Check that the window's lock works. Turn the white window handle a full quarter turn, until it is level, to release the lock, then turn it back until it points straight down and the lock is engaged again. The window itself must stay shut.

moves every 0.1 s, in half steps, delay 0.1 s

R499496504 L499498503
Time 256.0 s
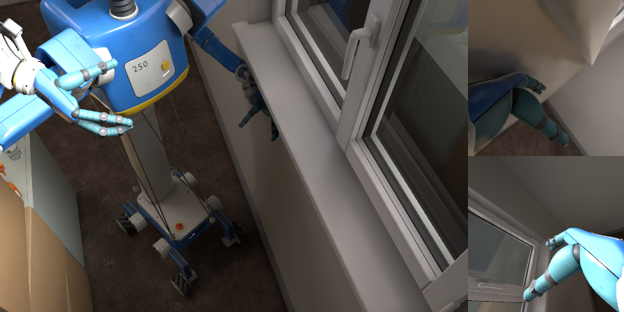C555 R446642385592519535526536411096t515488623i521606624m504606625e349694394 L513795482466521409407479530096t515512623i521394624m504394625e451774595

B503498500
B511493500
B521486500
B531479500
L501500485 B540473500
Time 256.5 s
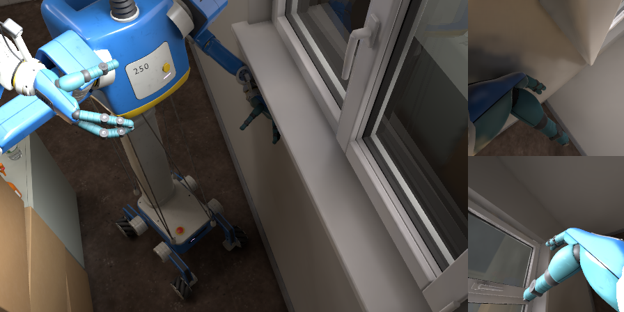C555 R448641380592519534526536410096t515488623i521606624m504606625e351694384 L515795475466521408407479530096t515512623i521394624m504394625e453774586

B548469500
B551467501
B553465501
B551466500
B549468500
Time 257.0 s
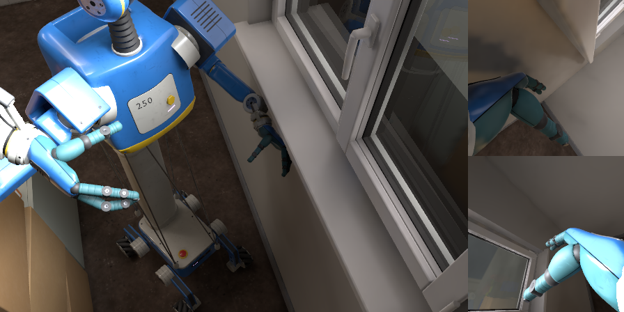C555 R454642342592518535526537411096t515488623i521606624m504606625e357694352 L521795439466522409407479530096t515512623i521394624m504394625e459774554

B544472500
B536476500
B528482500
B517489500
hold
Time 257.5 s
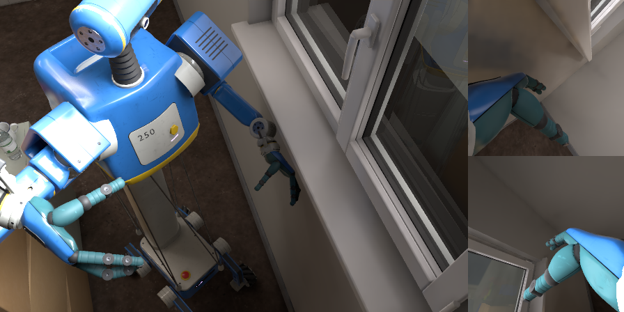C555 R458643320592518535526537411096t515488623i521606624m504606625e361693331 L525795418466522409407479530096t515512623i521394624m504394625e464774533

hold
R499490526500500500500t500501500i500499500m500499500 B500500500
R514496520511498496500t500512501i500488501m500488500
R531504510526498490500t500512501i500486501
R550512507544496486500t500514501i500487500m500488500
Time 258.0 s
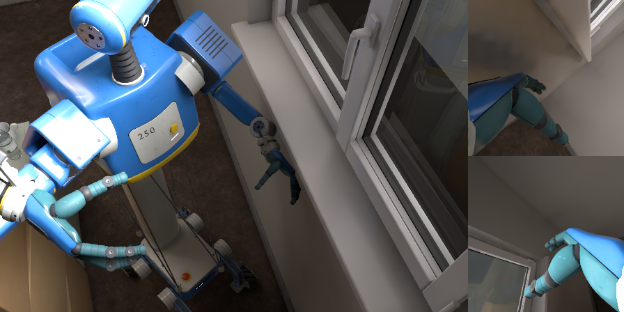C555 R461641326592513537529543414083t515498624i521594625m504597625e363694330 L525795421466521408407479530096t515512623i521394624m504394625e464774533

R557514517556494484500t500512500i500490500m500488500
R561512533562492484500t500505500i500497500m500498500
R560508546563492486500t501517499i500489500m500494499
R560508555560492489500t500505500i500496500m500498500
R566510559561492493500t501517498i500488499m500491499
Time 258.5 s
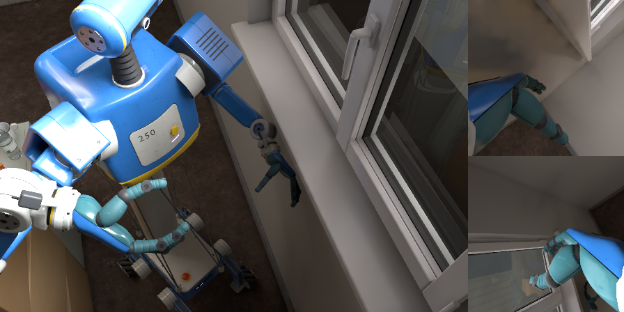C555 R476644332589480541540575448053t516515624i521581625m504586625e372699325 L525795419466522409407479530096t515512623i521394624m504394625e463774532

R568510558561490497500t499494500i500504500m500498500
R569514560562490501500i500505500
R568514563563490503500
R565514568562488505500t500496500
R565514572560488508500
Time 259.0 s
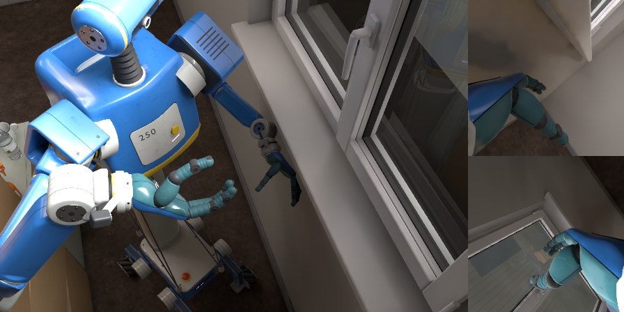C555 R494647347586460531542591499059t515510624i521584625m504584625e386701321 L525795419466522408407479530096t515512623i521394624m504394625e464774533

R564516577560488512500
R564518583559486517500
R563518585558486519500
R562520588557486522500
R561520591556486526500
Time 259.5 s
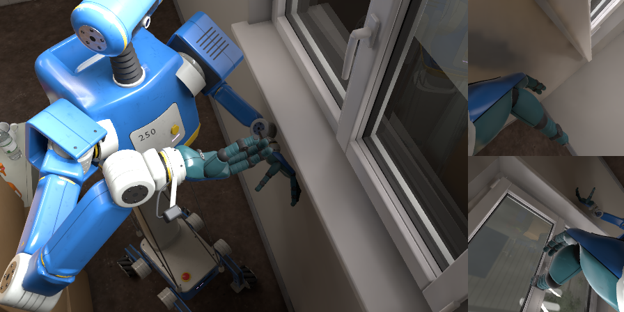C555 R510652367589460520527583549059t515510624i521584625m504584625e404701321 L525795419466522408407479530096t515512623i521394624m504394625e463774533

R558522594555486529500
R557522596554486531500
R553524598550484533500
R552524600549484535500
R548526602547486540500e583498529
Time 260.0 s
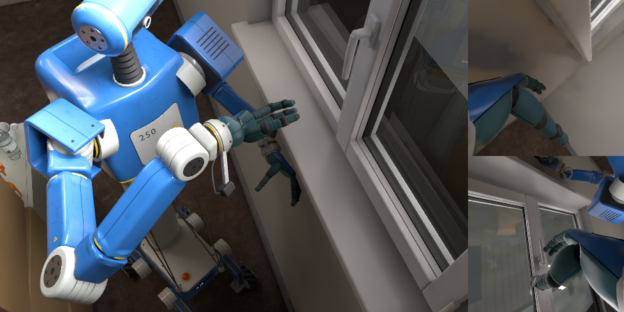C555 R527660393597480517495551586059t515510624i521584625m504584625e424698325 L525795419466522408407479530096t515512623i521394624m504394625e463774533

R546528602546488543500e583494536
R542528602542488544500e578492539
R537528601540488545500e573490542
R529526590535488543500e564492541
R520524573526490537500e552492536
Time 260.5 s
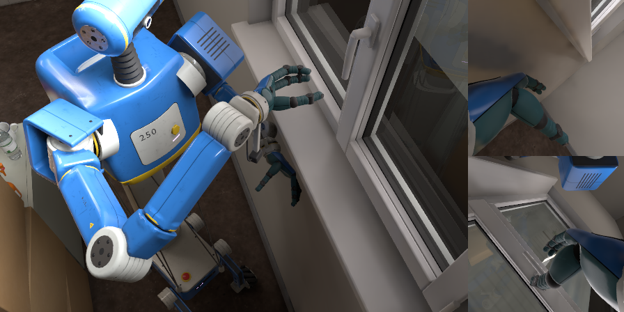C555 R537668416597508524475516595059t515510624i521584625m504584625e443696335 L526795420466521408407479530096t515512623i521394624m504394625e463774533

R514518555519494529500e538496529
R507512538514496520500
R501504519509498512500
R496500506
hold
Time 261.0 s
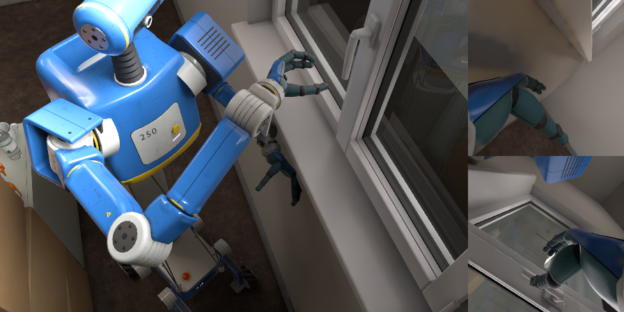C555 R540672425593522529470500595059t515510624i521584625m504584625e449695339 L526795420466521408407479530096t515512623i521394624m504394625e463774533

hold
hold
hold
R494494500
hold
hold
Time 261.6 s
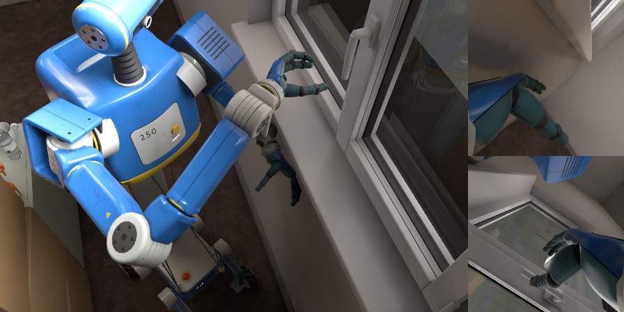C555 R540672425593521529470501595059t515510624i521584625m504584625e449695339 L525795420466521408407479530096t515512623i521394624m504394625e463774533

R494496500
hold
hold
R515496501t500506500i500495500m500495500
R537496503
R558498508i500495500m500495500
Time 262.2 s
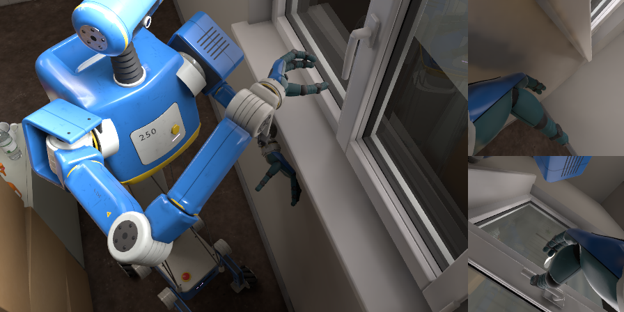C555 R543671425593521529470501595052t515514624i521580625m504580625e452695341 L525795419466522408407479530096t515512623i521394624m504394625e463774533

R566500512502500499500t500504500i500495500m500495500
R562502513i500498500m500499500
R554504512t501515498i500491499m500496499
R539502501499500498500t500505500i500496500m500498500
R524500485t501515497i500489498m500493499
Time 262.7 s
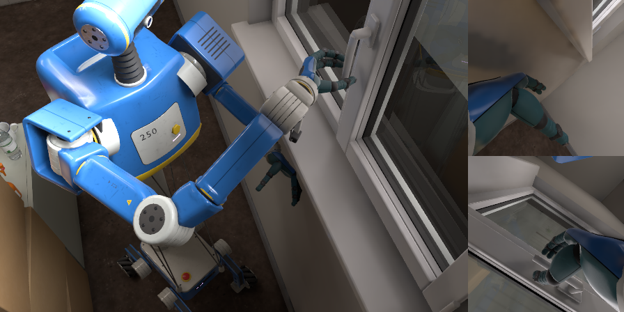C555 R559673427593521530470500595034t516525624i521572625m504575624e461697351 L526795420466521408407479530096t515512623i521394624m504394625e463774533

R515498465t500494501i500504501m500500501
R509500454497500499500m500502501
R508498446495500498500
R507498444490502495500
R509496437483502494500i500490499
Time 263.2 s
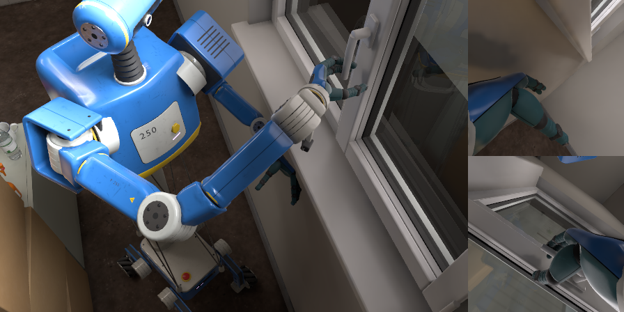C555 R562673421593520530469505595049t515519624i521588626m504579626e461698351 L525795421466521408407479530096t515512623i521394624m504394625e463774533

R512492428476504492500i500484499m500496499
R513488419469504490500i500479499m500493499
R513484412464504488500i500473499m500491498
R515478407461502487500i500469498m500489498
R513474408461502487500i501466497m501488498
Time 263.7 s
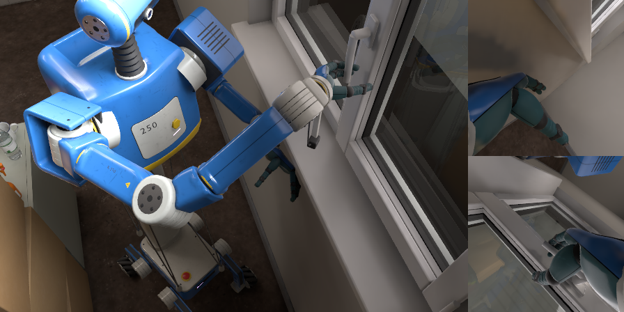C555 R564669417595520524470534589053t515518625i521592624m504581626e460689352 L525794423466520408407480530096t515512623i521394624m504394625e463775532

R509470414463504486500i500464496m501488498
R505466421463504486500i500464495m501489498
R504462428461502487500i500464494m500490498
R503458433458502485500i499465494
R501454440460502485500i499466493
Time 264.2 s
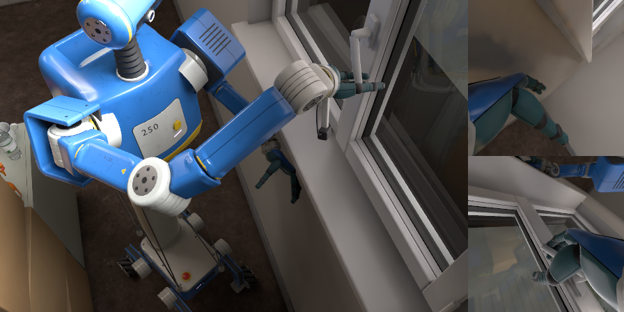C555 R566663409597516517476567570042t515519625i521580625m504572624e459677356 L525795422466521408407479530096t515512623i521394624m504394625e463775532

R501450444460502485500i499467492m500496499
R499448451460502485500i499467492
R499446458460502485500m500499500
R498444465460504483500i498468492
R496442472460502483500m500501501
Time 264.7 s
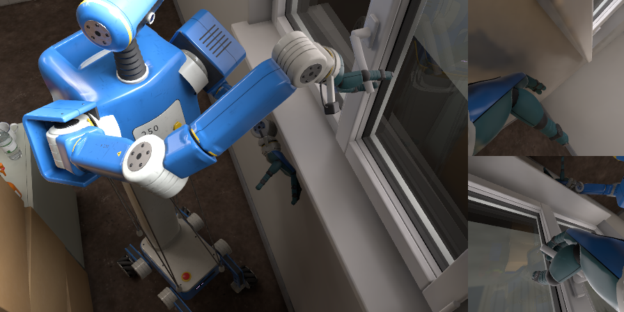C555 R568655406598511513484587547039t516519625i522576625m504570624e458667362 L526795421466521408407479530096t515512623i521394624m504394625e463775532

R494438479460502483500m500502501
R493436486460502483500m500504501
R492436495458502484500m500504500
R490436502460502483500
R488438507464500483500
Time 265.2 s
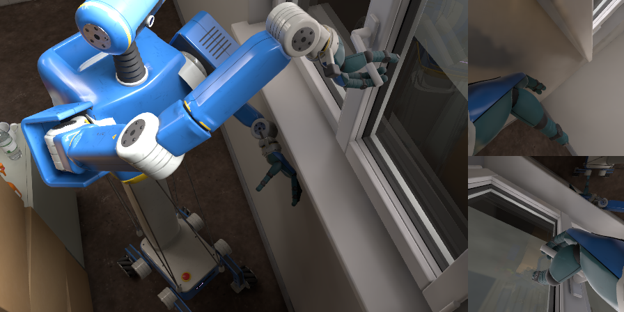C555 R568646405599504510494599515041t516519625i522575625m504575625e457658370 L526795419466521408407479530096t515512623i521394624m504394625e463774532

R486442509469500486500
R486448509479500490500
R486454509i497471492
hold
hold
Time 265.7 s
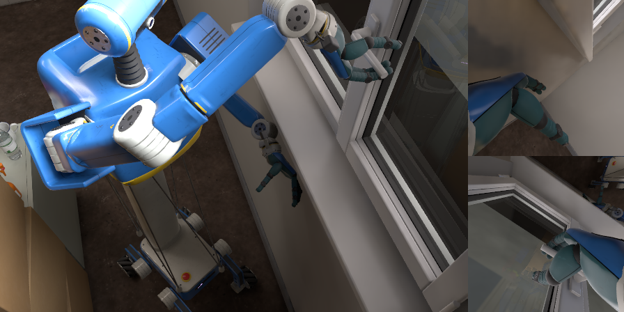C555 R568642405600502510498600501042t516519625i520576625m504575625e456655374 L526795419466522409407479530096t515512623i521394624m504394625e463774533

R485464512i500470492
hold
hold
R492480507
R499498504
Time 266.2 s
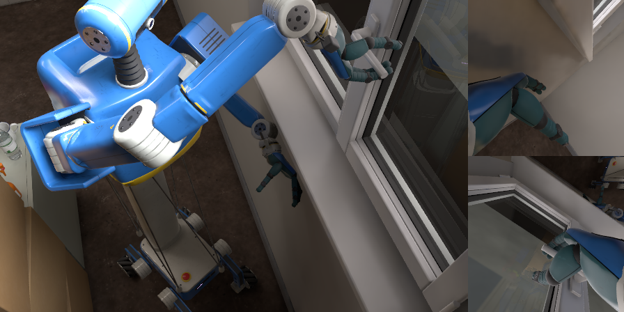C555 R569642405600501510499600500041t516519625i519575625m504575625e456655374 L526795419466522409407479530096t515512623i521394624m504394625e463774533

R506526504
R506544504
R489542498i501489496
R473532491i501506503
R472522487i501522507
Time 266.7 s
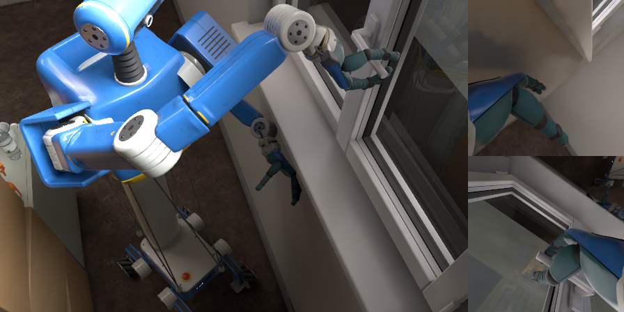C555 R568651405600499510501600500030t516519625i520553621m504575625e456659367 L526795420466521408407479530096t515512623i521394624m504394625e463774533

R484526491503500503500i501524506
R503534503512500504500i501517503
R518546515522500507500
R519552523529500511500t500508499
R515554529535500515500t500516499i500501500
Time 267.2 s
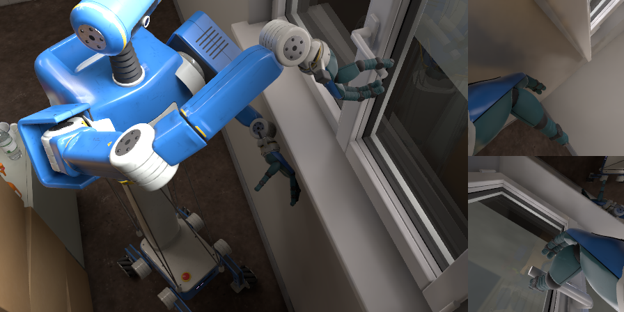C555 R568657406600500509499599513059t515501624i521574625m504575625e457663365 L524795420466522408407479530096t515512623i521394624m504394625e463774532

R510556533538498518500t500524499
R509558535538498518500t500529499
R504554541538498516500t500532498
R498550548538498516500t501535497
R494546553538498516500t502538496
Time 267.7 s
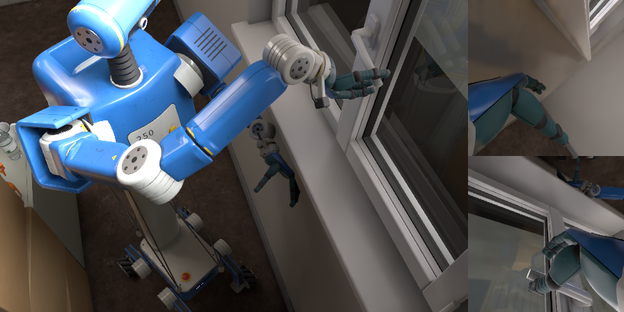C555 R567664410599507511489588545059t514501624i521575625m504575625e459670362 L524795418466522409407479530096t515512623i521394624m504394625e464774532

R492542558538496516500t502540495
R487538564538496516500t503542494e512544487
R484534568538496516500t503543493e513544489
R480530573537498514500t504543493e510542488
R478526578537498514500
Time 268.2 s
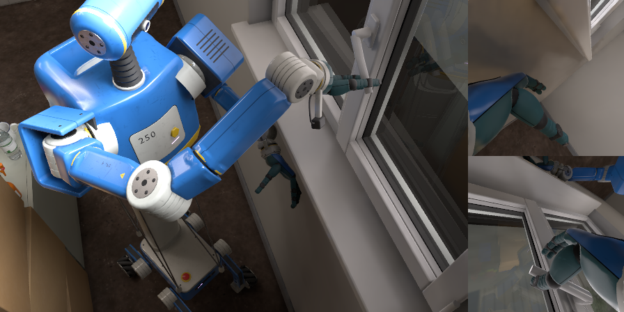C555 R564670417598515515479563574046t515514624i521575625m504575625e461678358 L525795418466522409407479530096t515512623i521394624m504394625e463774533

R475522582537496514500t503537492
R473516584537496514500
R472512587536496512500
R471508589536496512500
R468504593536496512500
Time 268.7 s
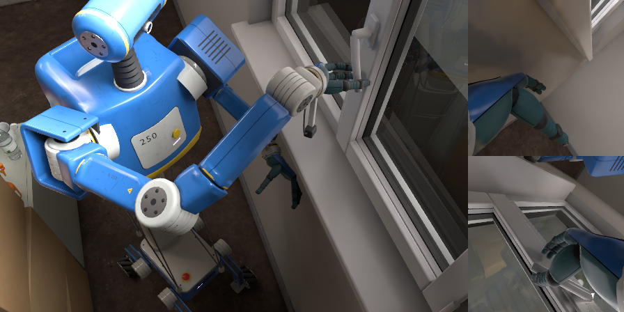C555 R562673425596519522473532591044t516516624i521575625m504575625e463687356 L526795417466522409407479530096t515512623i521394624m504394625e463774533

R466500593536496512500
R465496591534496511500
R467492589529496511500t501534492
R467490584524498508500
R468488580519498506500
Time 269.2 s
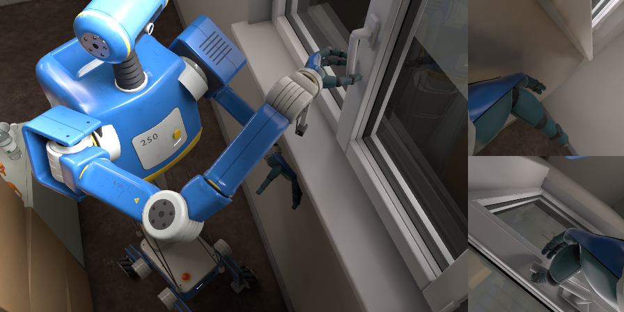C555 R560673432594521527471505596044t516516624i521575625m504575625e464694355 L526795417466522409407479530096t515512623i521394624m504394625e463774533

R468488576511496502500t500534492
R470490570
hold
R473490561
hold
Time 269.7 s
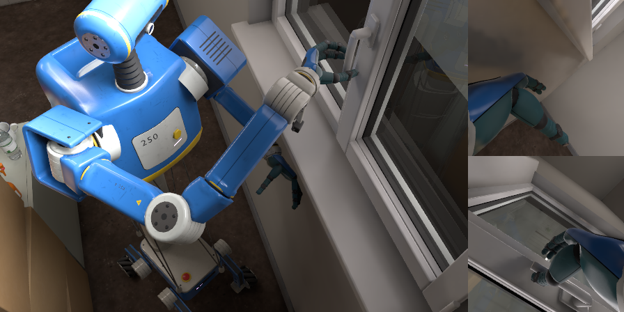C555 R559673435594520529471499596044t516516624i521575625m504575625e464695355 L526795417466522409407479530096t515512623i521394624m504394625e463773533

Rt499533492
hold
R480490545t498520497i500513500m500513500
R490492519t497512500i500519500m500519500
R498494494t496508501
R505496473t496504501
R501496461t497499500
R488494462t499493500
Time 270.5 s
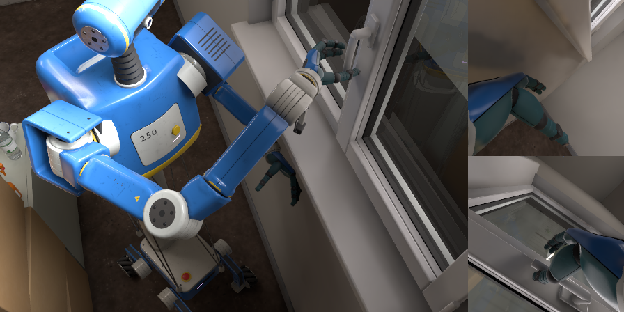C555 R559673432593520530469500595058t512520626i521594625m504594625e463698354 L525795421466521408407479530096t515512623i521394624m504394625e463774533

R465490462501502502500t502483499
R436484466t503483499
R412478468498504505500t503487499
R396472476496506512500
R392470480494510519500e439452454
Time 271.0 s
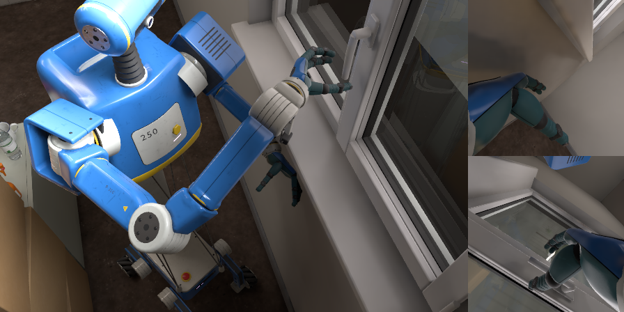C555 R544669423593525527472500596078t515501625i521594625m504594625e452694342 L526795419466522409407479530096t515512623i521394624m504394625e463774533

R399472481493510522500e440446464
R419478483493510522500t500499500e449448476
R438482487494508519500e458454485
R455486489495506515500e471470491
R469490492495504510500
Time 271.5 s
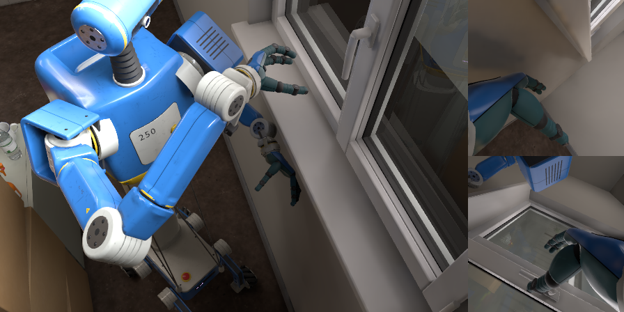C555 R525665418590541518480501598080t515499625i521594625m504594625e440683336 L525795420466521408407479530096t515512623i521394624m504394625e464774533

R480494499
R490496502
hold
hold
hold
hold
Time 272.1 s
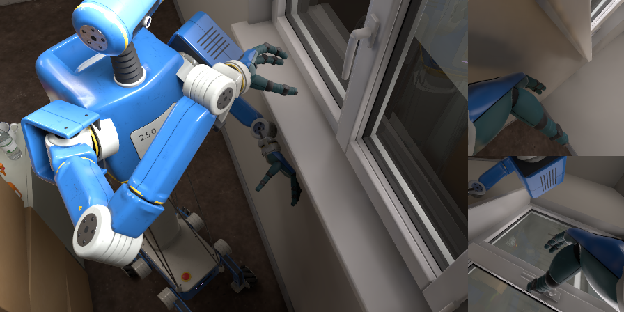C555 R523665418589543516481502598080t515499625i521594625m504594625e438681335 L525795420466521408407479530096t515512623i521394624m504394625e464774533

R496498499500502500500
hold
R494496500500500500500
hold
hold
hold
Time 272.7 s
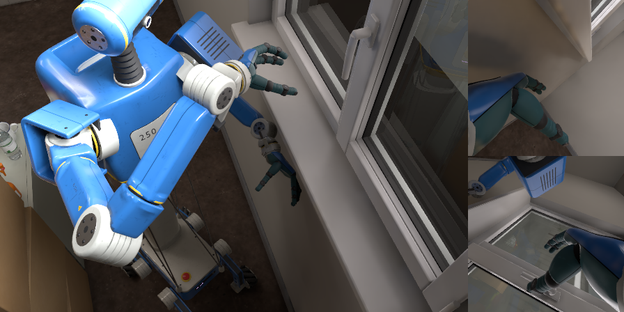C555 R523664418589543516481502598080t515499625i521594625m504594625e438681335 L525795420466521408407479530096t515512623i521394624m504394625e463774533

hold
hold
hold
hold
hold
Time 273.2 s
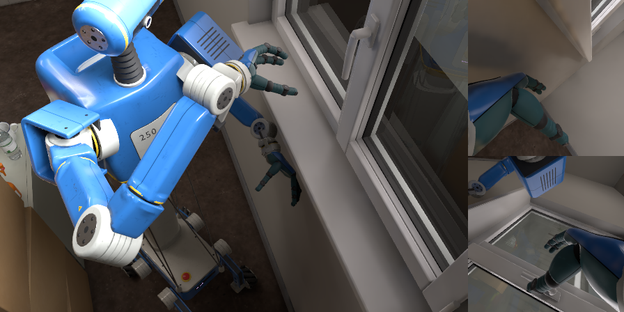C555 R523665418589543516481502598080t515499625i521594625m504594625e438681335 L525795420466521408407479530096t515512623i521394624m504394625e463774533

hold
hold
hold
hold
hold
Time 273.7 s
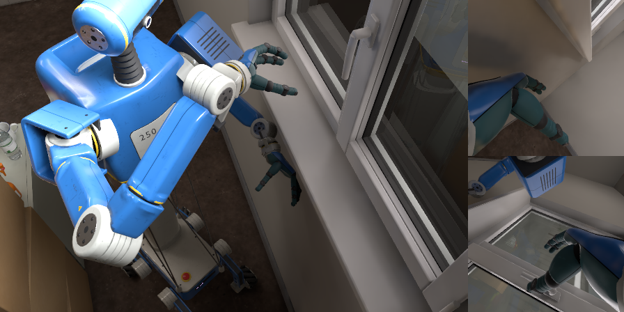C555 R523665418589543516481502598080t515499625i521594625m504594625e438681335 L525795420466521408407479530096t515512623i521394624m504394625e463774533

done
